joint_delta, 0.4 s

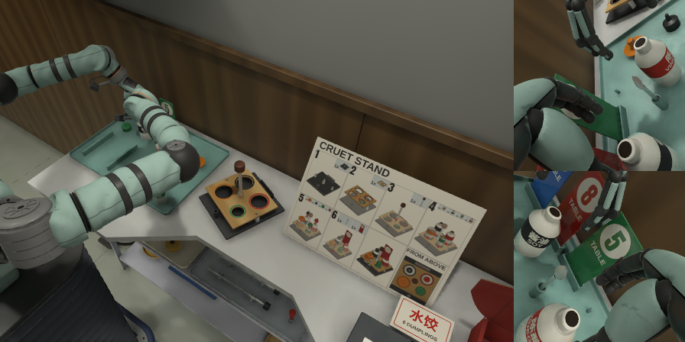R joints 86 37 -78 88 74 -67 73, 576 -6 927, 0 0 -100, 91 42 0, 69, tips 13 -1 104, 18 80 105, 3 80 105. L joints 70 40 -48 65 110 -76 -15, 621 124 925, 0 0 -100, -42 91 0, 68, tips 12 1 104, 17 -80 105, 4 -80 105. Torso joints 246. Base. Camera -37 -779 1765, 56 37 -74, 56 -83 0

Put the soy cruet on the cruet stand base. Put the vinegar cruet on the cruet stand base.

R482488494492473512505501i500499500m500499500 L477487501486483522473499t500500500i500500500m500500500 B500500500
